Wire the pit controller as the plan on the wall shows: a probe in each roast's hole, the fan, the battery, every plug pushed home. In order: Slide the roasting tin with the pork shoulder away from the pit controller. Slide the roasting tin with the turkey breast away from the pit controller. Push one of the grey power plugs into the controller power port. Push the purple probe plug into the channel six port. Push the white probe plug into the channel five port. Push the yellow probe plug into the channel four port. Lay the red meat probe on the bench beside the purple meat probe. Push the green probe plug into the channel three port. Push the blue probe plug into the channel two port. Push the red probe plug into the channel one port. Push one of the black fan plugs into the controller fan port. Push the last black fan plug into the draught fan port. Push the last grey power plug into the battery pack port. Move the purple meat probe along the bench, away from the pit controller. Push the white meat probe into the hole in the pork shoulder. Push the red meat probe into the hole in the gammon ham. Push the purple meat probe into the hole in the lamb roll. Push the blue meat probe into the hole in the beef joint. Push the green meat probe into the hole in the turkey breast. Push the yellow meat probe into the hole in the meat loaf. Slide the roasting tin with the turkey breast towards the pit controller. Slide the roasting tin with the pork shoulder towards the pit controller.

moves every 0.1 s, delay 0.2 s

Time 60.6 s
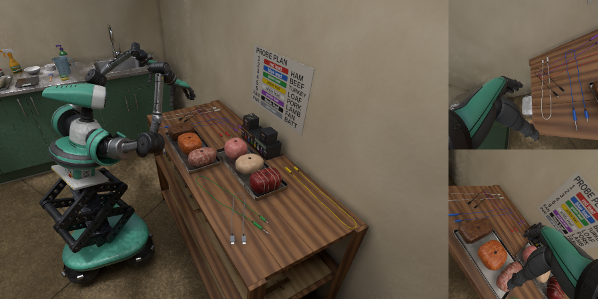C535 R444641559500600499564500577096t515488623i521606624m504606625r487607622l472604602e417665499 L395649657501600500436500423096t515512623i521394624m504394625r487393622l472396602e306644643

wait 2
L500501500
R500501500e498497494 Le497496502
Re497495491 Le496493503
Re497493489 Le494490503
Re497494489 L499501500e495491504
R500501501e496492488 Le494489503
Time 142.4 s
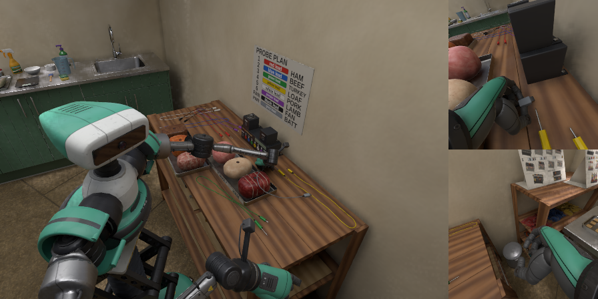C535 R534667348521581555592503461011t518528606i518566607m506544574r490540566l479539560e432641281 L559729533533591524558500418004t518467605i519439607m506457571r490460563l479461557e475669498

L500491500m500500497l500500498
L500483500t502478486i505521485m500500497r500500497l500500498
L500477500t501482489i503518488m500500497r500500497l500500498
L500476500t501486493i503514492m500500497l500499498
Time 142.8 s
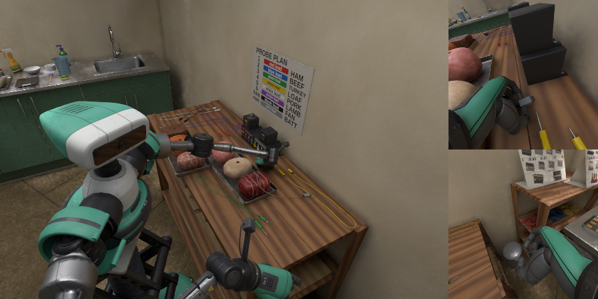C535 R534667348520581555592503461011t518528606i518566607m506544574r490540566l479539560e432641281 L559725533533591524558500418004t519467606i518440608m506457568r490460560l479460555e474668500

L500479500t500490495i502512494m500500497r500499497l500499498
L500487500m500500497l500499498
Lm500499498
Lt501490494r499499499l500499499
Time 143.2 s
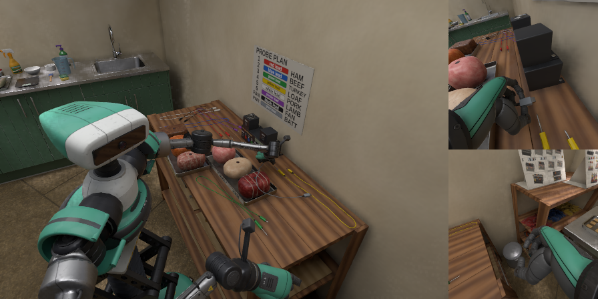C535 R534667348521581555592503461011t518528606i518566607m506544574r490540566l479539560e432641281 L559717533533591524558500418004t518467606i519440608m506457564r491459557l479459552e474665502

hold
L499498501
L496488503501502500500m500499500r500498499
L491476507502504500500
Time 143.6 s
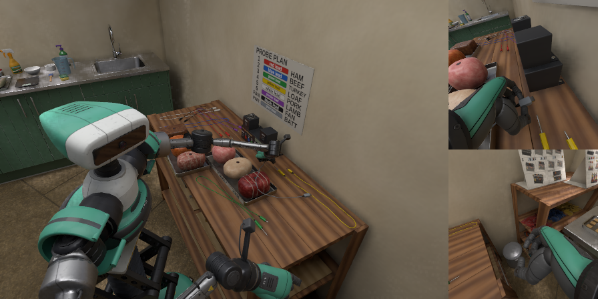C535 R534667348521581555592503461011t518528606i518566607m506544574r490540566l479539560e432641281 L559717533533591524558500418004t518467606i518440608m506456563r490458556l478458551e474665502

L484465515502507499500e476487533
L478466521503508499500t501488494i503513493e469485537
L474489525503509499500t501486493i503515491
L474518524503508500500t501483491i503517489
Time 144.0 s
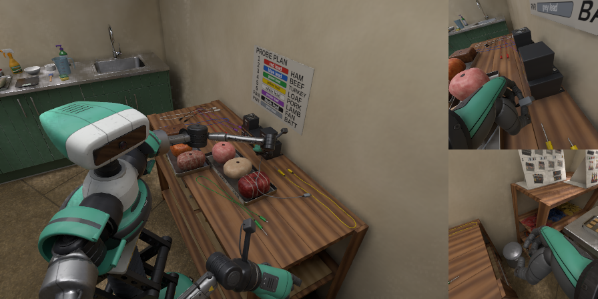C535 R534667348521581555592503461011t518528606i518566607m506544574r490540566l479539560e432641281 L554705539536590524551502414005t518467606i519440608m506455563r490457556l478458551e465661514

L483536519502506500500t502481489i502519487
L495538511t502485492i501516490m500500499
L502533504t501489494i502512493l500499499
L503525502t501487493i503513492
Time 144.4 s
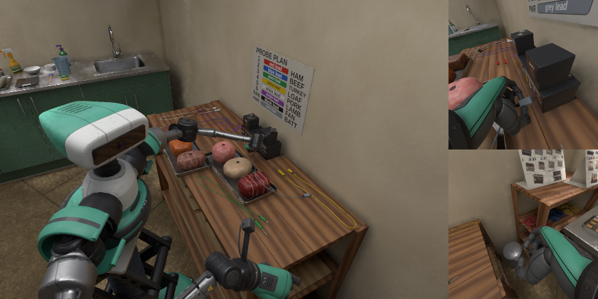C535 R534667348521581555592503461011t518528606i518566607m506544574r490540566l479539560e432641281 L547716546538589523543505410005t518467606i518440608m506455563r490457556l478458551e456663520

L501513501t501484491i502516490
Lt501488494i501512492
L499500500t501490495i498511493
Ll500501501
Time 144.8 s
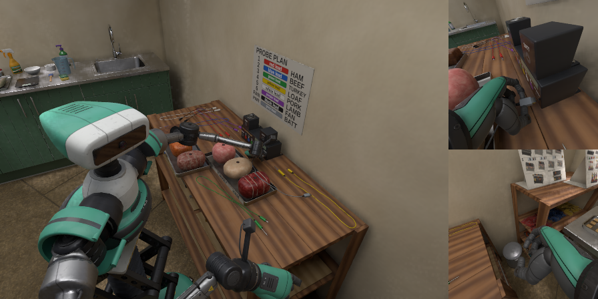C535 R534667348521581555592503461011t518528606i518566607m506544574r490540566l479539560e432641281 L547722547538589523543505410004t518467606i522440608m506455562r490457555l478457550e457665519

hold
hold
hold
L500499501499498501500
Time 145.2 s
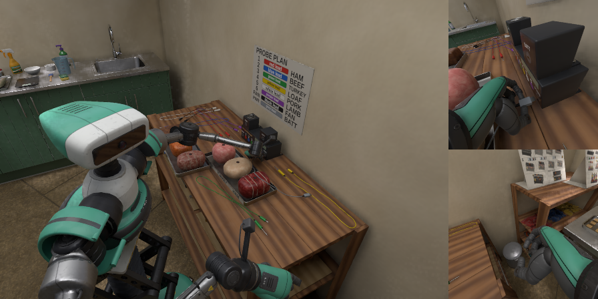C535 R534667348521581555592503461011t518528606i518566607m506544574r490540566l479539560e432641281 L547723547538589523543505410005t518467606i519440608m506455562r490457555l477458551e457665519

L501499501497496502500
L502499501497496502500
L502499501497497501500
L502499501
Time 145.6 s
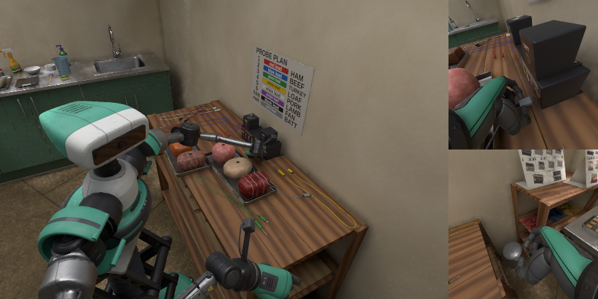C535 R534667348521581555592503461011t518528606i518566607m506544574r490540566l479539560e432641281 L548722547536591522547503412005t518467606i519440608m506455562r490457555l477458551e459666517

hold
hold
hold
L501500501501500501500
L502500502502499501500
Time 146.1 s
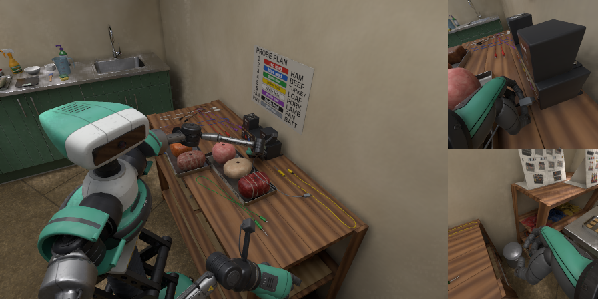C535 R534667348521581555592503461011t518528606i518566607m506544574r490540566l479539560e432641281 L548722547535591521548502412004t518467606i519440608m506455562r490457555l477458551e460666517

L503500502
L503500502501500500500
L504500502t502490495m500500501l501500500
L505499502
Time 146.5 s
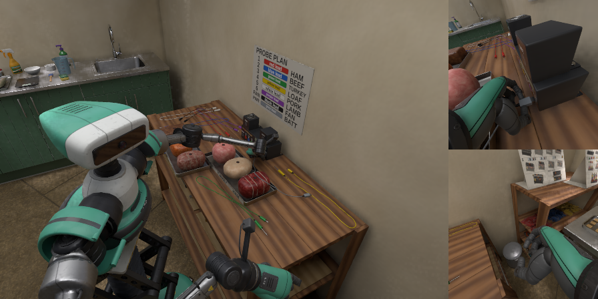C535 R534667348521581555592503461011t518528606i518566607m506544574r490540566l479539560e432641281 L549722548534591523549504413005t518467606i519440608m506455562r490457555l477458551e461666515

L506499503t503487494i502514492
L507499502t503484492i502516490
L509499502t504482490i502518487
L510499500t505480489i501520485
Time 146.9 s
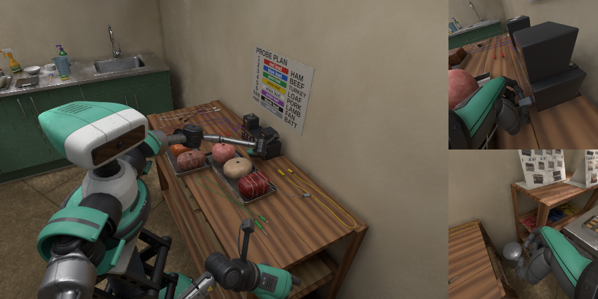C535 R534667348521581555592503461011t518528606i518566607m506544574r490540566l479539560e432641281 L550722549534591524549505413004t517467606i522440608m506455563r490457555l478458551e463666514

L510500500t505478487i503522484
L509501501t506477486i505523483
L509502502t504477485i505523484
L508502504
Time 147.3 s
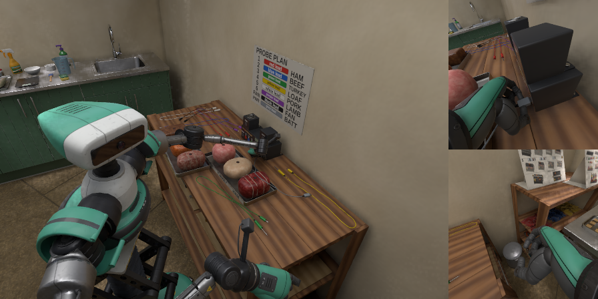C535 R534667347521581555592503461011t518528606i518566607m506544574r490540566l479539560e432641281 L551722549534591524549505413004t517467606i518440608m506455563r490457555l478458551e464666512

L508501505
L506499505
hold
L506498502
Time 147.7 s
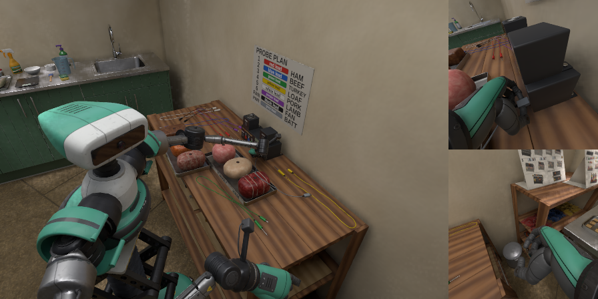C535 R534667347521581555592503461011t518528606i518566607m506544574r490540566l479539560e432641281 L552722549534591524549505413004t516467606i518440608m506455563r490457555l478458551e465666512

L506499501
L505500501
L501500500
L498499500
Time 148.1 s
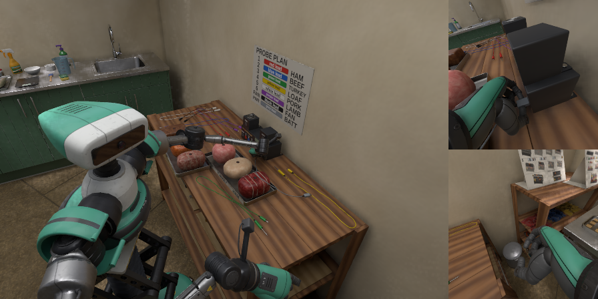C535 R534667347521581555592503461011t518528606i518566607m506544574r490540566l479539560e432641281 L552722550534591524549505413004t515466606i518439609m506455563r490457555l478458551e465666512

L497499500
L498499500
hold
Lt504479487i504521484
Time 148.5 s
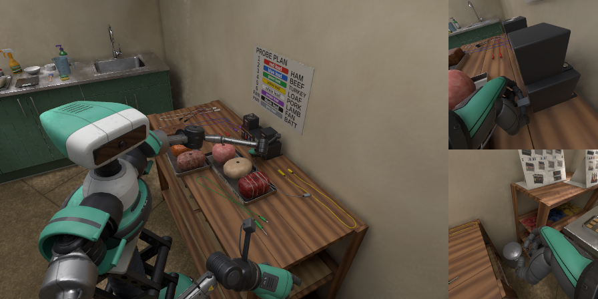C535 R535667348521581555592503461011t518528606i518566607m506544574r490540566l479539560e432641281 L552722549534591523548504412004t516466606i518440609m506455563r490457555l478458551e464666513

Lt503485492i503516490
Lt501495497i501506497
Lt500501500i500499500
Lt500501500
Lt500502500i500498500
Lt500503500i500498500
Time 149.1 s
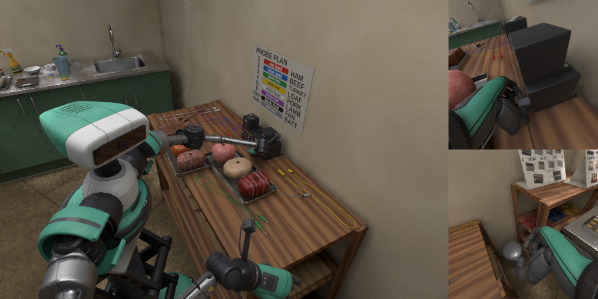C535 R534667348521581555592503461011t518528606i518566607m506544574r490540566l479539560e432641281 L552722549534591523548504413006t516468606i518438609m506455563r490457555l478458551e464666513

Lt500505501i499495500m500501502r500501501l500501501
Lt501505501i499496500m500501505r500501502
Lt501502500i499498499m500500506r500502506l501502505
Lt501499499m500500506r500501504l501501504
L500499500m500500506r500502507l501502504
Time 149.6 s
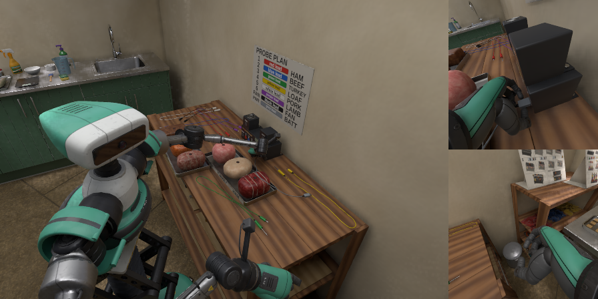C535 R534667348521581555592503461011t518528606i518566607m506544574r490540566l479539560e432641281 L551722550534591523548504413013t517473607i518434609m506456566r490458557l478459552e464666513

L499493499m500501505r500501505l501501503
L498485499r500501504
L496472499r500500502l500500502e495487509
L496461498e494483511
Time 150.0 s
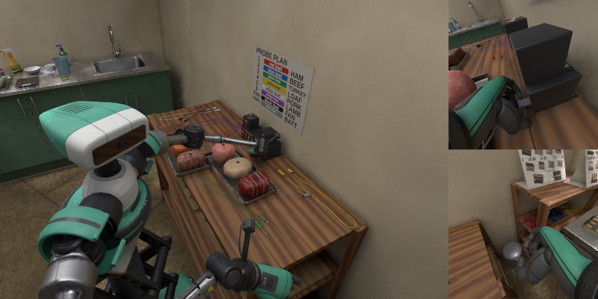C535 R534667348521581555592503461011t518528606i518566607m506544574r490540566l479539560e432641281 L551721549534591523548504413011t517472606i517434608m506456573r490460565l479461557e463665514

L496451498500502500500l500500501
L497446499500504501500l500500501
L499441501500507500500
L500441501500509500500
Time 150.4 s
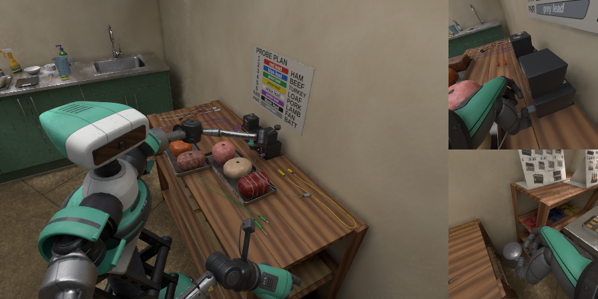C535 R534667348520581555592503461011t518528606i518566607m506544574r490540566l479539560e432641281 L550704549535591523547504412011t517471606i517434608m506457574r490460566l479461559e460658519

L499441501500509500500
L499441501500509500500e496480505
L500441501500509500500e497480503
L500441501500509500500e500481501
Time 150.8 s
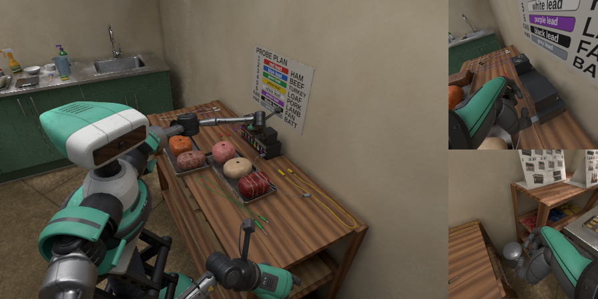C535 R534667348521581555592503461011t518528606i518566607m506544574r490540566l479539560e432641281 L550680549537591519536504407011t517471606i517434608m506457574r490460566l478461559e457651522

L500442500500509500500e502483499
L500449500500509500500
L500487500500510500500
L500531501501509500500
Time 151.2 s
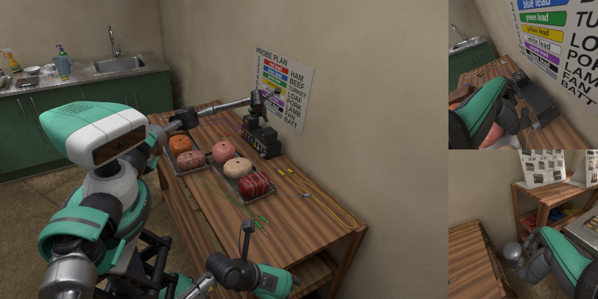C535 R534667348520581555592503461011t518528606i518566607m506544574r490540566l479539560e432641281 L550657549539591514524504403011t517471606i517434608m506457574r490460566l478461559e458644522

L500557502501509500500
L500558502500509500500
L499548501499508500500
L499535499499506499500
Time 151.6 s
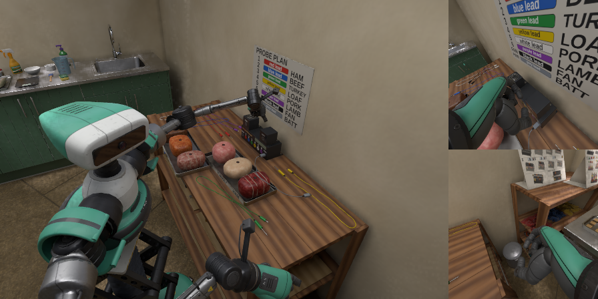C535 R534667348521581555592503461011t518528606i518566607m506544574r490540566l479539560e432641281 L550668549540591509511505401011t517471606i517434608m506457574r490460566l478461559e450649526

L499518499500503499500
hold
hold
hold
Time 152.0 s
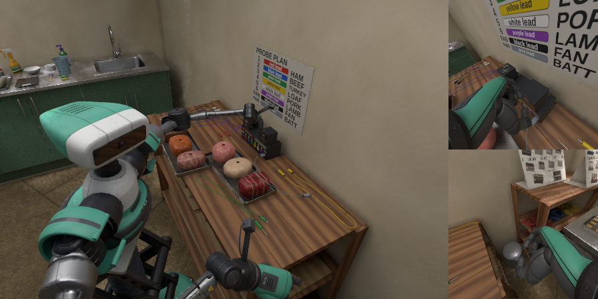C535 R534667348521581555592503461011t518528606i518566607m506544574r490540566l479539560e432641281 L550680549541591506504505400011t517471606i517434608m506457574r490460566l478461559e447651528

B499501500
L500500500 B497505500
B493512501
B489519501
B486525501
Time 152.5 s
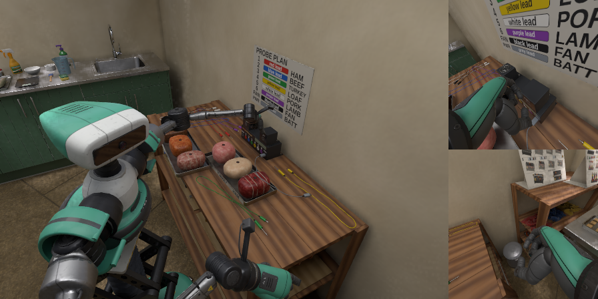C535 R534667349520581555592504461011t518528606i518566607m506544574r490540566l479539560e431641284 L549680550541591506504505400011t517471606i517434608m506457574r490460566l478461559e446651530

B483530501
B480534502
B477538502
B476542502
